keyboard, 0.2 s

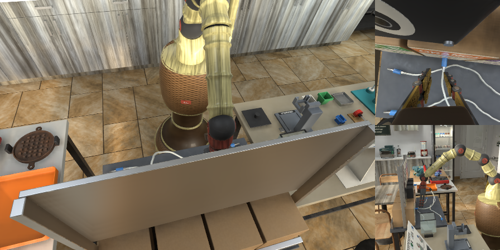R 137 775 352, 6 98 -17, -92 -1 -40, 36. Base. Camera 876, 3 78 62, 100 -4 0

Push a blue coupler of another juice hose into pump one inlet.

> d22 f4 w10 q12 z4
